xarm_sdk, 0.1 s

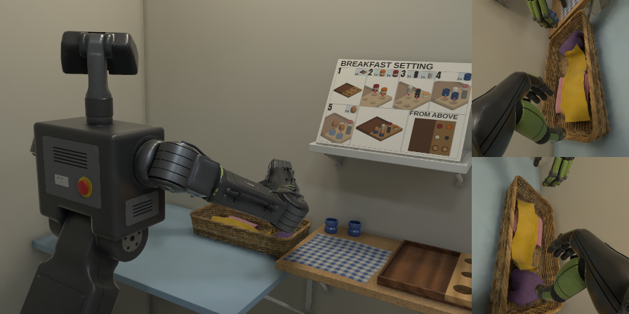R 632 -127 171, 35 -1 -94, 42 90 15, 60, tips 15 9 124, 21 84 125, 4 84 125, -13 85 122, -28 87 109. L 630 155 169, 34 2 -94, -44 88 -14, 60, tips 15 -9 125, 21 -84 126, 4 -84 125, -13 -85 122, -27 -87 109. Base. Camera -708 -872 707, 81 53 -23, 55 -83 2
right.set_servo_cartesian([631.7, -126.6, 171.1, 171.2, 18.5, 152.0])
right.set_gripper_position(535)
right.move_thumb(14.9, 8.8, 124.1)
right.move_index(21.0, 84.1, 125.2)
right.move_middle(4.3, 84.3, 125.4)
right.move_ring(-12.6, 85.1, 121.7)
right.move_little(-27.5, 87.1, 108.9)
left.set_servo_cartesian([629.6, 155.2, 169.3, -171.5, 18.3, -150.7])
left.set_gripper_position(531)
left.move_thumb(14.9, -9.2, 124.8)
left.move_index(20.8, -84.3, 125.6)
left.move_middle(3.8, -84.0, 125.4)
left.move_ring(-12.7, -84.5, 121.9)
left.move_little(-27.4, -86.6, 108.9)
base.move(0.0, 0.0, 0.0)

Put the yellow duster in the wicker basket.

right.set_servo_cartesian([592.7, -142.8, 183.6, 172.6, 12.7, 144.9])
right.move_thumb(14.7, 8.5, 124.1)
right.move_index(20.7, 84.9, 124.9)
right.move_middle(4.4, 85.1, 125.0)
right.move_little(-27.4, 87.2, 108.9)
left.set_servo_cartesian([589.0, 165.5, 180.8, -172.8, 12.3, -143.5])
left.set_gripper_position(533)
left.move_thumb(15.1, -8.6, 124.9)
left.move_index(20.7, -84.5, 125.8)
left.move_middle(3.9, -84.2, 125.4)
left.move_ring(-13.0, -84.6, 121.9)
left.move_little(-27.3, -86.6, 108.9)
